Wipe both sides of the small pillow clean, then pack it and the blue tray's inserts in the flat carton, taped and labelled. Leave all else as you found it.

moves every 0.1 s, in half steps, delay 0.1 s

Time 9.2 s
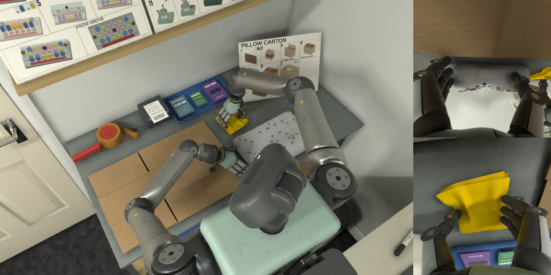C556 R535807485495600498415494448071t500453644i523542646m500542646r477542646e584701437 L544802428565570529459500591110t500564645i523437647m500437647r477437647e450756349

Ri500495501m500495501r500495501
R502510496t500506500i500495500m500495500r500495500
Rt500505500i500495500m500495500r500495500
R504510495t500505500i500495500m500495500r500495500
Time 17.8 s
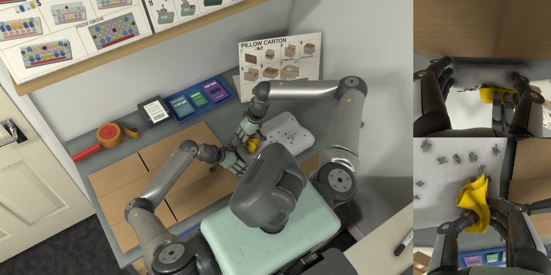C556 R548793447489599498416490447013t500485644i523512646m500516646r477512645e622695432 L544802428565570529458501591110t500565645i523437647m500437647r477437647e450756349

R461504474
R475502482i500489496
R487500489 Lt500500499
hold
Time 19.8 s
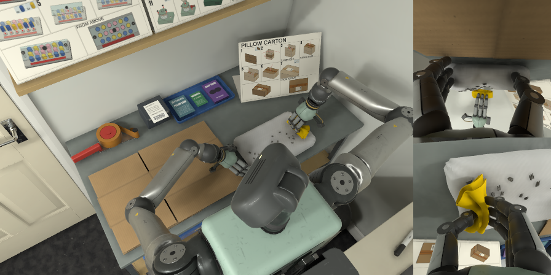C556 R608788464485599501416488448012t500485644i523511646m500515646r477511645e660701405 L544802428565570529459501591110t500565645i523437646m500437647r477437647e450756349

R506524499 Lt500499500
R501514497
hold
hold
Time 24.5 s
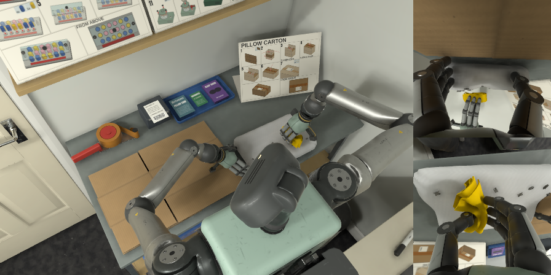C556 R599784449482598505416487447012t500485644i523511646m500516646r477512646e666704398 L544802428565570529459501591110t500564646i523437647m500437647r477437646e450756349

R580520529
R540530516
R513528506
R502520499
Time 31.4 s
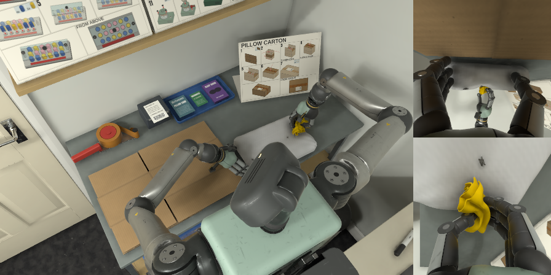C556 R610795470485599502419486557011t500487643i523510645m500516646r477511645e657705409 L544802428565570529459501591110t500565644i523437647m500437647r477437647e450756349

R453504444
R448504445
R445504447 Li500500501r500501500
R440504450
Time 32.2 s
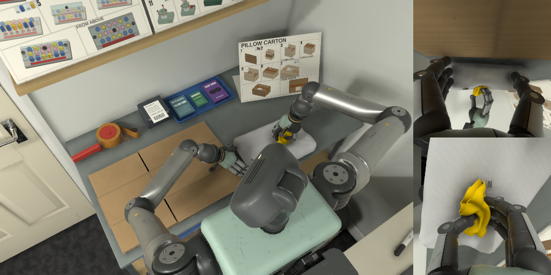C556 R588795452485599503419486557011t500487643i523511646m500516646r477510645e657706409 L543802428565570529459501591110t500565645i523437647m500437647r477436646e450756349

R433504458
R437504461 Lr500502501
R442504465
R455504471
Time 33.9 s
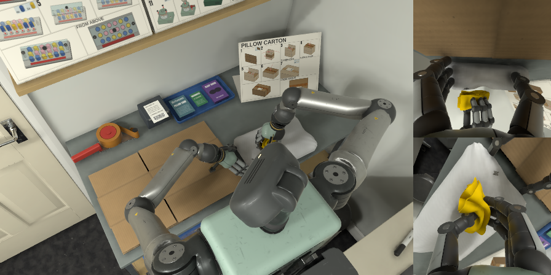C556 R568787436485599502403485517011t500487643i523511646m500516646r477510645e647706418 L544802428565570529459501591110t500565645i523437647m500437647r477438647e450756349

R489496467511422498500e495492503 Li500499500
R494514474508442498500
R495532484504470500500
R498538492500488500500 Lr500501501
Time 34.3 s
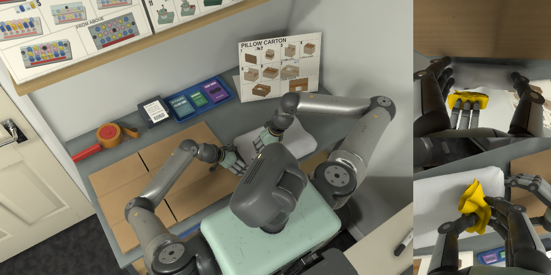C556 R566787429486599501410487457010t500488643i523511646m500516646r477510645e646705419 L544802428565570529459501591110t500565645i523437647m500437647r477438647e450755349

R500530496 Lr500501500
R499518498 Lr500501500
hold
Lr500499500
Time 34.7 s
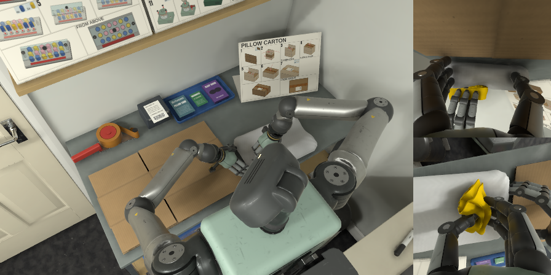C556 R565792429485599501412487455010t500488643i523510645m500516646r477510645e646707419 L544802428565570529459501591110t500565645i523437647m500437647r477438647e451755349

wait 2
Li500500499
R501504497
R501502497
hold
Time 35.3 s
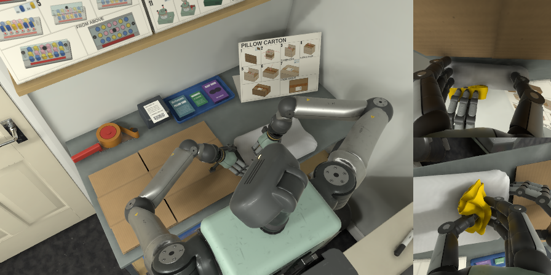C556 R566792429485599500412487455010t500488643i523510645m500516646r477510645e646707419 L544802428565570529459501591110t500565645i523437646m500437647r477437647e451755349

R492504495
R482502490 Li500500501r500500499
R468502482 Lt500500499
R453502472
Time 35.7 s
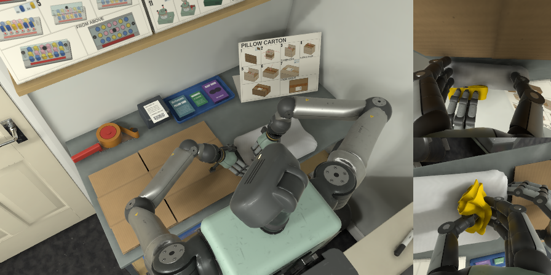C556 R564792428486599501412487455010t500488643i523510645m500516646r477510645e644707420 L544802428565570529459501591110t500565645i523437646m500437647r477437647e450756349

R446502467
R447502469
R457502475 Li500501500
R472502480i500490496m500486495 Lt500500501r500500501
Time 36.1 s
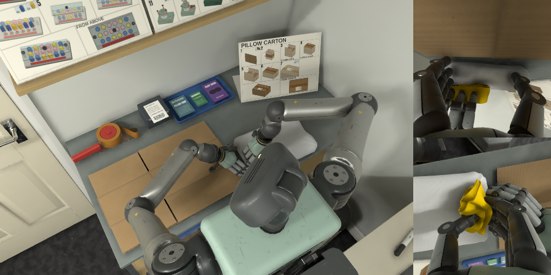C556 R554792423486599501412488455011t500488643i523510645m500517646r477510645e634708426 L544802428565570529459501591110t500565644i523437647m500437647r477437646e450756349

R480500486
hold
Lr500505502
Lr500506502
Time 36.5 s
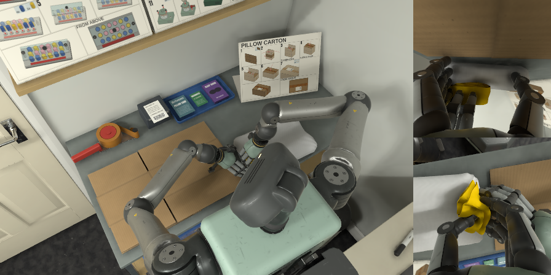C556 R551792421486599500412488454011t500487643i523505644m500516646r477510645e631709428 L543802427566570528461500592110t500565645i523437646m500437647r477433645e450756348

hold
R502486499e506484499 L504492500r500507503
R522462510e528462488 L499486498t500499500
R549454531503504501500e555454472 L489474493r500507502
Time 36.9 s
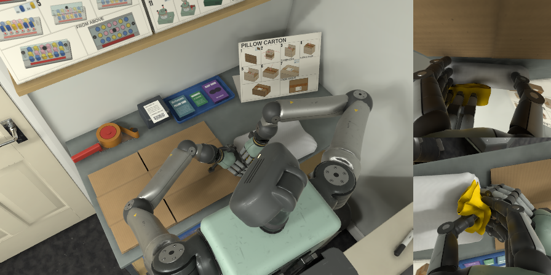C556 R552790422485599500412487454011t500488643i523508645m500516646r477510645e632707428 L543801427566569528460500592110t500565645i523437646m500437647r477437647e449756348

R575470560503504501500e576470455 L477462481r500501500
R582492572503504501500 L472456480r500498499
R574508565501504502500 L471458482r500496499
R552522548503504501500 L475466485t500501500r500497499
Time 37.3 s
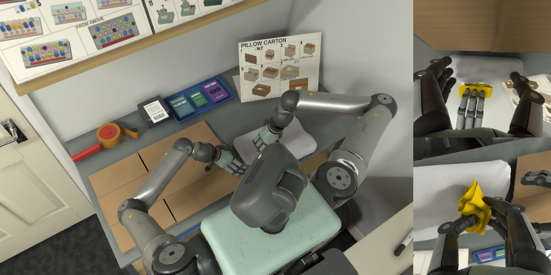C556 R568786435484599502411487456011t500488643i523509645m500516647r477510645e646701419 L538793424565570529459500591109t500564645i523437647m500437647r477439648e445753347

R527538526 L482478490
R509540507 L491488493
R502528499 L497494495
R501516497
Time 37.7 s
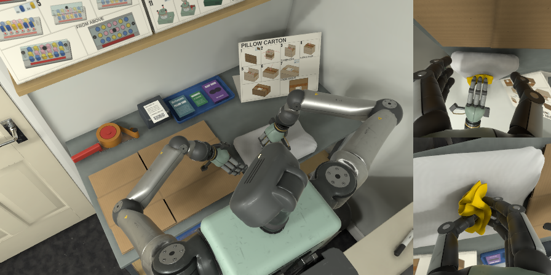C556 R573793440484599503410487457011t500488643i523508645m500516647r477510645e651704415 L535789423565570529459501591110t500565645i523437647m500437647r477437647e442751346

R500510496500500500500
hold
hold
hold
R503506489500496500500 L492492486
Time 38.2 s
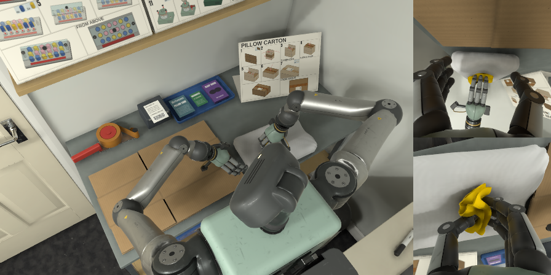C556 R573794441484599503410487458010t500488643i523509644m500516647r477510645e651704415 L535789423565570529459501591110t500565645i523437647m500437647r477437647e442751346

R508506481500492500500 L481486472
R517506469501486497500 L466474451
R525506460502478496500 L454464430
R529504455501474497500 L445458416
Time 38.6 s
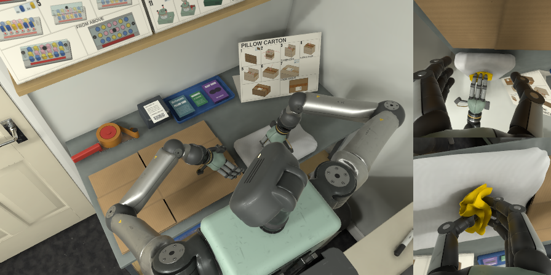C556 R575794437484599503414488451010t500488643i523509645m500516647r477510645e652704414 L530785415565570529459500591110t500565645i523437647m500437647r477437647e437751341

R531506454501474497500 L444456414
R530506452502474496500 L449460423
R529506455501474495500 L459468436
R523506465500480496500 L472478456
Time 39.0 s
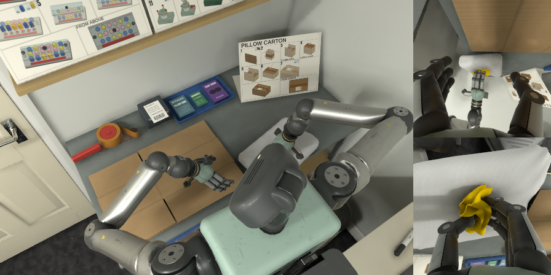C556 R581794428486599501425490435010t500488643i523509645m500516647r477510645e658704408 L518777398565570529459500591110t500565645i523437647m500437647r477437647e425748327

R514502477499488498500 L482486474
R505484492 L493494488
R500464504500498500500
R497446525505498501500 L501498497
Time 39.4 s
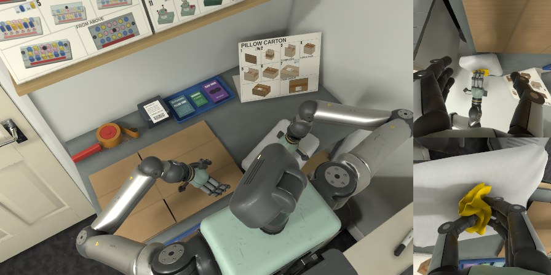C556 R584792425487599500429491430010t500488643i523510645m500516647r477510645e660704405 L515774393565570529459501591110t500565645i523437647m500437647r477437647e421746321

R495434547510498506500
R505432574517500509500
R515434596522504510500
R531438603521508508500
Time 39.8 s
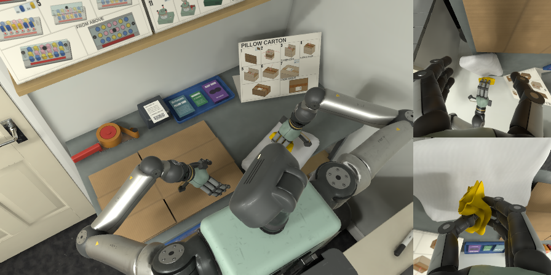C556 R584778439482598509430494429010t500488643i523510645m500516647r477510645e662702403 L515774393565570529459501591110t500565645i523437647m500437647r477437647e421746321

R546440605520512502500
R556444602518514499500
R560446597515516498500
R562446596514516496500
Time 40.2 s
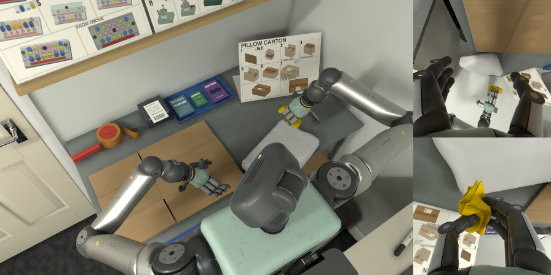C556 R595766463482595524424502436010t500488643i523509645m500516647r477510645e664701401 L515774393565570529459501591110t500565645i523437647m500437647r477437647e421746321

R564446599516516495500
R562444600516518495500
R560446597516518495500e480484526 Le501500502
R553452589516516495500
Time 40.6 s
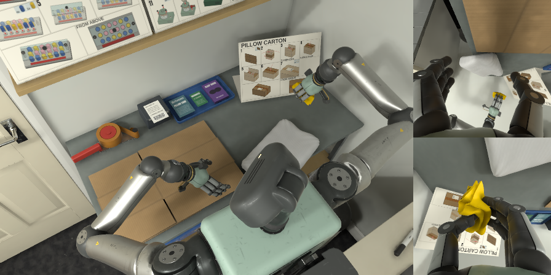C556 R609754485488593535416509446010t500488643i523509645m500516647r477510645e662700404 L515774393565570529459501591110t500565645i523437647m500437647r477437647e421746321

R546456577513514495500
R532470551509510495500
R518480531506506499500
R507488512504504500500
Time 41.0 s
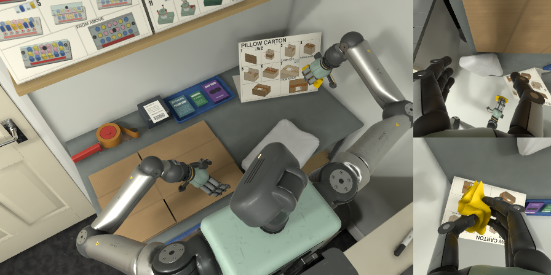C556 R618747501493590543412515454010t500488643i523509645m500516646r477510645e657697408 L515774393565570529459501591110t500565645i523437647m500437647r477437647e421746321

hold
hold
R501498497
hold
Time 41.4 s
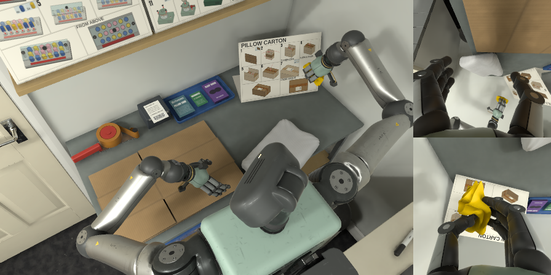C556 R619746502493590544412515455010t500488643i523509645m500516646r477510645e657697409 L515774393565570529459501591110t500565645i523437647m500437647r477437647e421746321

hold
hold
L499498498
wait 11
L502500496
L512500497500498496500
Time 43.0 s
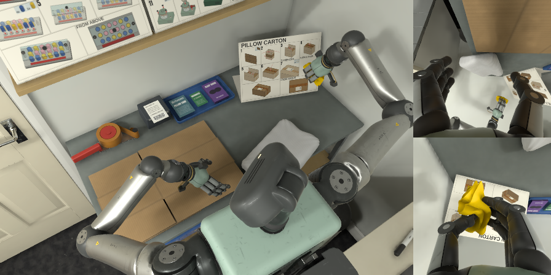C556 R619746502494590544412515456010t500488643i523509645m500516646r477510645e657697409 L515774393565570529459501591110t500565645i523437647m500437647r477437647e421746321

L525500499498496489500e505510497
L537500499499494482500e506512494
L546500498498492478500e508518490
L555498498496490474500e511522491
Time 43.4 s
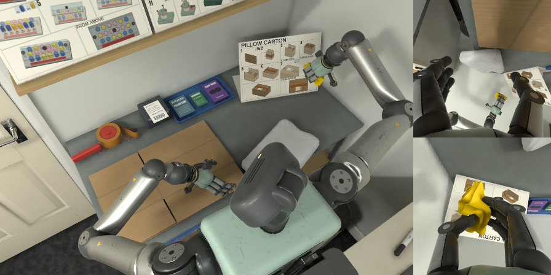C556 R619746502494590544412515456010t500488643i523509645m500516646r477510645e657697409 L522775393570564530456506590110t500565645i523437647m500437647r477437647e422748321

R498496497 L563496497493486469500e514526489
L567494499493484465500e517530485
L567490499491482461500e518532483
L566486498489478458500e519534477
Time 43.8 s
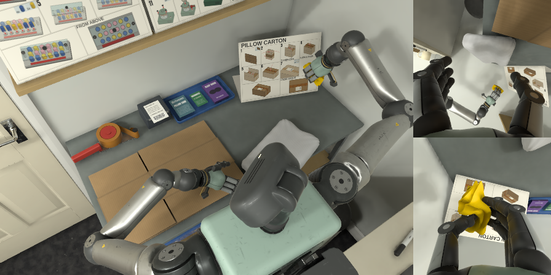C556 R619746502494590544412515456010t500488643i523509645m500516646r477510645e657697409 L536773394580548535450522584110t500565645i523437647m500437647r477437647e424753318

L563484497487476454500e521536473
L555484498484474454500e523536472
L546484498480470451500e525538471
L537484499477468451500e527538467
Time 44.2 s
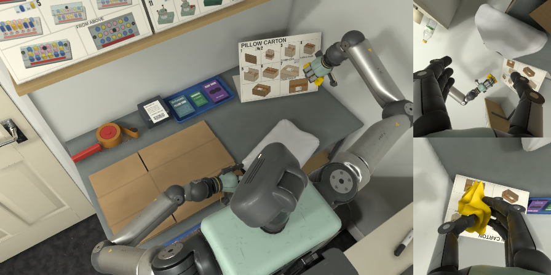C556 R619746502494590544412515456010t500488643i523509645m500516646r477510645e657697409 L551769394585522548448553567110t500565645i523437647m500437647r477437647e430763312

L525488499477468453500e529536466
L514494496475466454500e528532465
L503502493473466455500e526530466
L493508492474466457500e528530465
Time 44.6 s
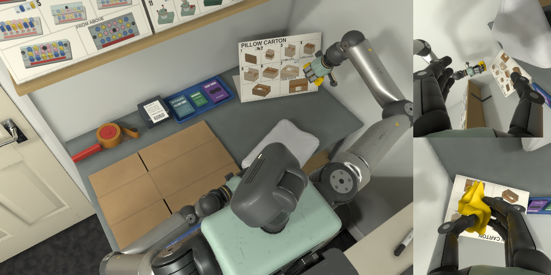C556 R619746502494590544412515456010t500488643i523509645m500516646r477510645e657696409 L554767395577507564456578545110t500565645i523437647m500437647r477437647e435768307

L488512491475466462500e529528466
L483518487474468464500e528524469
L479524485473470467500e526520470
L476526484475472470500e525518471
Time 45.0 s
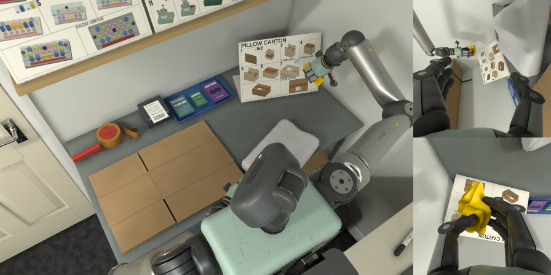C556 R619746502494590544412515456010t500488643i523509645m500516646r477510645e657697409 L551771394560502580474595518110t500565645i523437647m500437647r477437647e440774299

L477526481478474476500e522516475
L479526480481476479500e520514479
L480522482484480481500e518512483
L484518484487484487500e513508487
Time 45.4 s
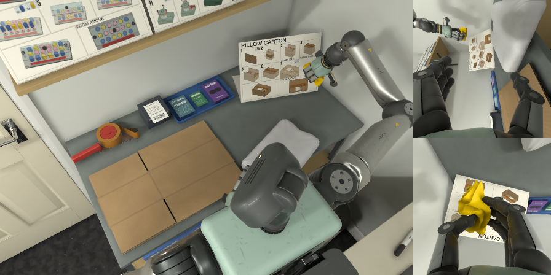C556 R619746502494590544412515456010t500488643i523509645m500516646r477510645e657696409 L546776390546506589490600498110t500565645i523437647m500437647r477437647e445777294

L487514487490488492500e511506491
L494508490495494496500
hold
hold
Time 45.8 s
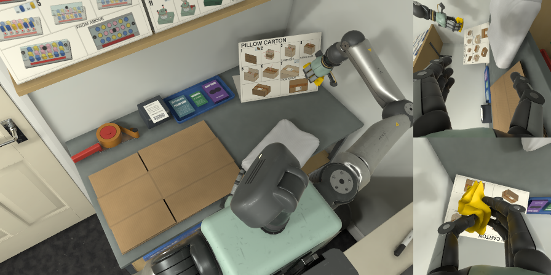C556 R619746502494590544412515456010t500488643i523509645m500516646r477510645e657696409 L544779388540509591496600492110t500565645i523437647m500437647r477437647e447778291

hold
L508504498t500497500i500503500m500502500r500502500
L520512495t500495500i500505500m500504500r500504500
L539522495500498500500i500504500m500504500r500504500
L555530495t500498500i500501500m500501500r500501500
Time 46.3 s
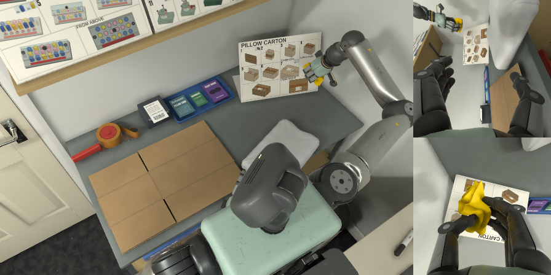C556 R619746502494590544412516456010t500488643i523509645m500516646r477510645e657696409 L546781388540509591496600492107t500563645i523440647m500439647r477439647e449779291

L568534492t500491501i500505501m500504501r500504501
L569538491t500500499i500501500m500501500r500502500
L567542499t500498500i500503500m500502500e565522515
L560544511t500493500i500505500m500505500r500505500e560518522
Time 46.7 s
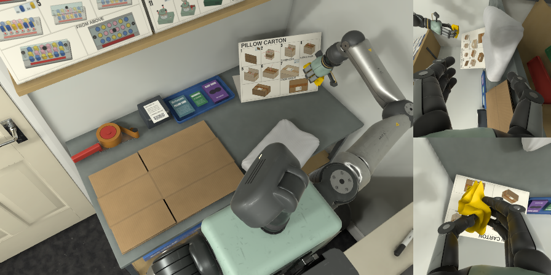C556 R619746502494590544412515456010t500488643i523509645m500516646r477510645e657696409 L560788387539509592496600492098t500557646i523443647m500442647r477442647e463785291

L550544526499500498500t500501500i500499500m500499500r500499500e556514527
L544540539i500497500m500499500e552510532
L540524548e549506539
L535510551498500501500e543502542
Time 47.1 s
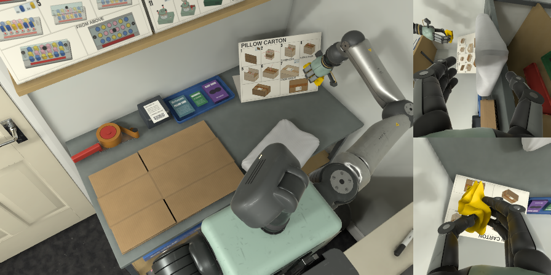C556 R619746502494590544412516456010t500488643i523509645m500516646r477510645e657697409 L572798393538508592497600492096t500557646i523444647m500443647r477443647e475788297

L527502545
L523498535t500498500i500501500
L514498524t500495500i500505500m500504500r500504500
L508498514t500491500i500508500m500507500r500507500
